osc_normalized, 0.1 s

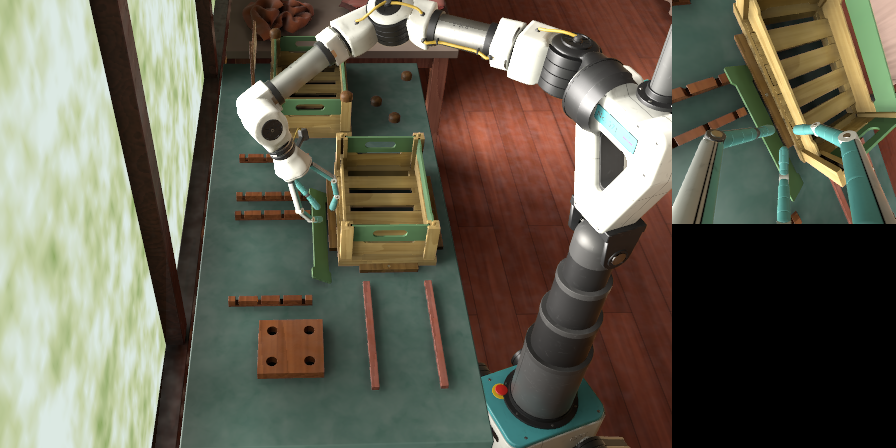R 482 -376 85, -41 10 -91, -25 94 22, 32, tips 0 -22 199, 19 11 200, -19 11 200. Base. Camera 949 829 1328, -27 -65 -71, -93 36 2

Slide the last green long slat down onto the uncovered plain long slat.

[0.022, -0.001, -0.049, -0.006, 0.006, -0.018, 0.63, 0.000, 0.000, 0.000, 0.000, 0.000, 0.000, 0.000, 0.000, 0.000, 0.000, 0.000, 0.000]
